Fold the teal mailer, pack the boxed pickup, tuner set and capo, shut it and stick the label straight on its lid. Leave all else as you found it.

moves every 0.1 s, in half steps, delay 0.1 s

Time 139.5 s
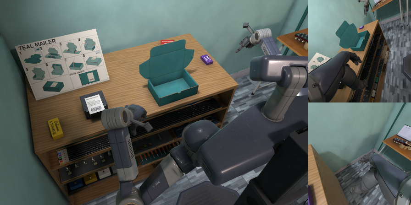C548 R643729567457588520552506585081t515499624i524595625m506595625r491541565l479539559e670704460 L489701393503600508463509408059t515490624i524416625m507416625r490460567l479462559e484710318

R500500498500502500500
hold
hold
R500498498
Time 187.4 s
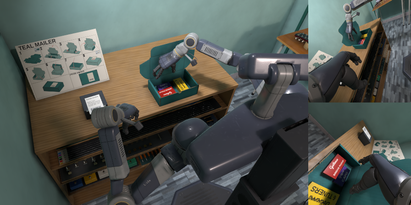C548 R521721495489597523408499460091t515494625i524598627m506601626r490540564l478540556e621688472 L481701395503600508464509407059t515490624i524416625m507416625r490460567l479462559e477710320

Rl500500502
Rl500500502
hold
R504500501
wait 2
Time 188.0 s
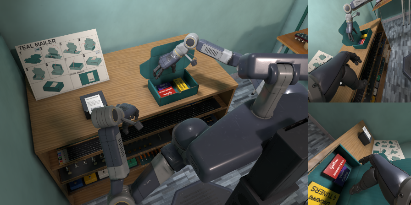C548 R521722496489597523408499460092t515493625i524599626m506601626r490540566l478540559e621688472 L481700395503600508463509407059t515490624i524416625m507416625r490460567l479462559e477710320

R502498498
hold
R507488497500508500500t500507500i500496499m500492500 L501500518499494494500t500491500i500509500m500508500
R510468497497524504500t500511500i500493499m500489500 L498504554496484483500t500487500i500513500m500512500
R514454498493534505500t500510500i500492499m500489500 L497506578496478475500t500488500i500512500m500512500
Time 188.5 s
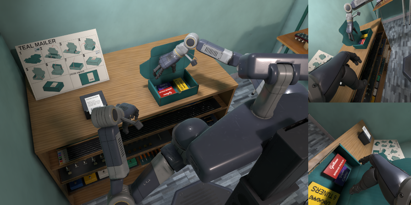C548 R522721496490597524408500462089t515495625i524599626m506599626r490540566l478540559e621688473 L481701396505600508465509407055t515489624i524418625m507418625r490460567l479462559e476710321

R514452498493536505500t500509499i500491499m500488499 L496508584494476473500t500490500i500510500m500510500e473490547
R515452496493536505500t500510500i500489500m500488500 L496508584494476473500t500498500i500504500m500505500e475486545
R517452494493536505500t500510500i500488500m501488500 L496508584496476475500t500498500i500503500m500504500
R517452496495536505500t500510500i500488500m501488500 L498508583496476475500t500497500
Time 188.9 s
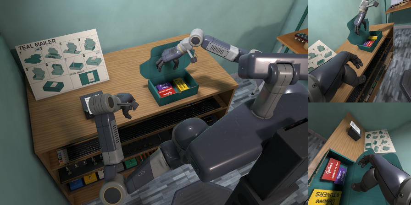C548 R525711495492597521401495488060t515509625i524586625m506582625r490540566l478540559e627683473 L480703415524597505484509402028t515475624i524432625m507432625r490460567l479462559e470708331

R516452498495536505500t500509500i500488500m500488500 L498508583496474473500t500496499i499502500m500503499r500500499l500499500
R515452496493536505500t500509500i500488500m500495500e514462498 L496508584496474473500t500498500i500501500m499500500
R515452496493536505500t500510500i500495500m500495500 L496510584496476473500t500497500i500502500m500502500
R517452496493536505500t500504500i500495500 L496510582500476474500t501492499i499504499m500504499r500500497l501500498e495502548
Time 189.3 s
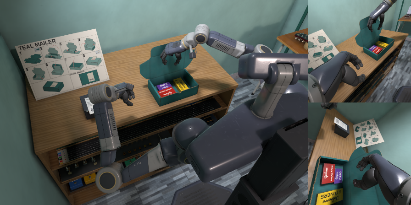C548 R528700495494598519402491516034t515520625i524570626m506569625r490540566l478540559e631675473 L480705433542590507504506400023t515472624i524434625m506435625r490460566l478461559e467707342

R517452496495536507500t500505500m500497500 L496508580506474475500t500501500i500499500m500499500r500499500l501500501e500510538
R515452496497536508500t500504499i500496499m500498499 L499510579508474475500r500500501e505518537
R515454496497536508500t500502500i500499500m500499500 L499510579508474475500
R512456504497536508500t500501500 L497510578510474473500
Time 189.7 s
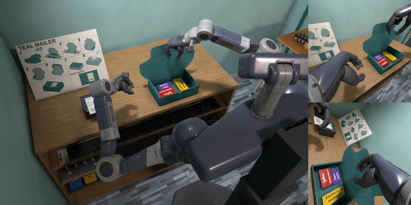C548 R530691494494598516409488540024t515527625i524565626m507566625r490540566l478540559e632667472 L479706450555582516521505402019t515470624i523435625m506436625r490460565l479461559e466709352

R508462513497536508500 L497510578510474473500
R501466522499536508500 L499510579510474475500
R495472532501536508500 L499510579510474475500e511516538
R493474537501536508500e467474491 L499510579508474473500
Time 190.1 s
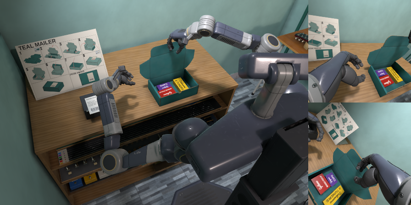C548 R532682497492598516427483566022t515528625i524565626m507565625r490540566l478540559e630660471 L478709470567566534542504409024t515473624i524434625m506434625r490460566l479461560e469714361

R492474539501536506500e463474491 L499510579508474473500
R492474539501536506500e459480490 L500508559507480481500
R492476539501536508500e457486490 L500502526503488492500
R494480527501528506500e465486489 L501498504502496498500
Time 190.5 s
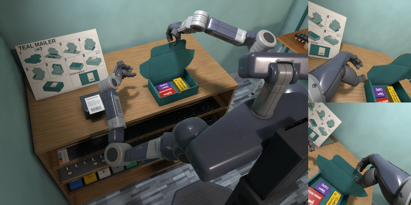C548 R529676506492598519449480584022t515528625i524565626m507565625r490540566l478540559e623655469 L478711487571551549557500418024t515473624i524434625m506434625r490460566l479461560e471716369

R499488510501514504500e482494495
hold
L502498498
hold
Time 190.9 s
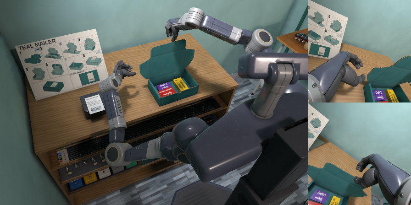C548 R528673510491598520462478590022t515528625i524565626m507565625r490540566l478540559e619653468 L477711488570550551559500419024t515473624i524434625m506434625r490460566l479461560e472717369

hold
R502524498
R502550498498500500500
R502558498
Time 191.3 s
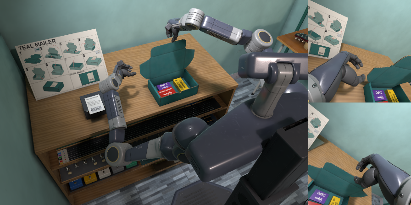C548 R528674510491598520461478590022t515528625i524565626m507565625r490540566l478540559e619654468 L477711488570550551559500419024t515473624i524434625m506434625r490460566l479461560e472717369

R504554499
R504532499e501512504
R502508498
R503498496500500498500
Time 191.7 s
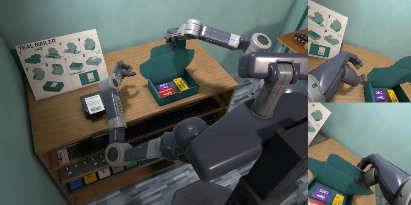C548 R528687510491598519461479590022t515528625i524565626m507565625r490540566l478540559e620659470 L477711488570550551559500419024t515473624i524434625m506434625r490460566l479461560e472717369

hold
hold
Rt500505500i500495500m500496500
Rm500495500
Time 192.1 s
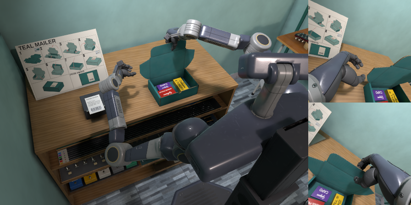C548 R528687510492598519461479590022t515528625i524565626m507565625r490540566l478540559e620659470 L477711488570550551559500419024t515473624i524434625m506434625r490460566l479461560e471717369

Rt500505500i500494500m500495500
Rt500505500i500494500m500495500
Rt500505500i500494500m500495500
Rt500505500i500494500m500495500
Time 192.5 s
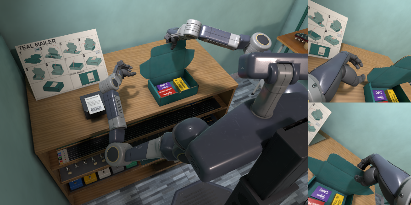C548 R528687510492598519461479590011t515534625i524559626m507560625r490540566l478540559e620659470 L477711488570550551559500419024t515473624i524434625m506434625r490460566l479461560e471717369

Rt500505500i500494500m500495500
Rt500505500m500495500
Rt500507497i499495497m499497498
Rt502519492i497490495m499493495r500500497l501500498
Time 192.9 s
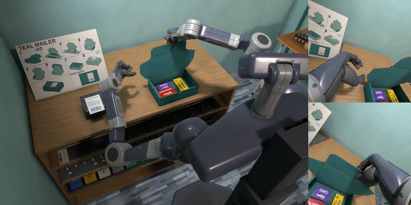C548 R528687510492598519461479590000t515538625i525553627m507554626r490540566l478540559e620659470 L477711488570550551559500419024t515473624i524434625m506434625r490460566l479461560e471717369

Rt503529485i496486493m499488492
Rt504530485i496485493m499487493r500500497l501500497
Ri495484493m498487493r500500497
Rl501500498
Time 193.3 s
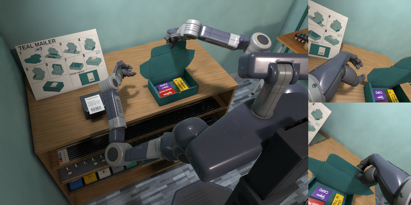C548 R528687510492598519461479590000t515541624i525552625m508553625r490540563l479540558e620659470 L477711488570550551559500419024t515473624i524434625m506434625r490460566l479461560e471717369

Rr500500497l500500498
Rl500500498
Rr500501497l500500498
hold
Rr500501498l500501498
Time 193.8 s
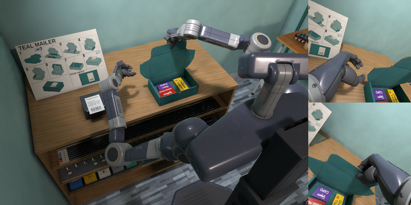C548 R528687510492598519461479590000t514541624i522553626m503553625r490540559l479540553e620659470 L477711488570550551559500419024t515473624i524434625m506434625r490460566l479461560e471717369

R504496499
hold
Ri497483492m502486492r500501499l500501499
hold
Rt504529486m500487493
Rt501530485m496489494r499501499
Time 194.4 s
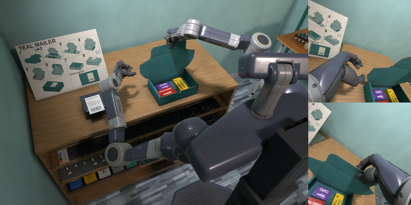C548 R528687510492598519461479590000t516540624i526552625m508552625r490541557l478541552e620659470 L477711488570550551559500419024t515473624i524434625m506434625r490460566l479461560e471717369

hold
R505496495507500505500
R508498489521500509500
R510502483531498513500
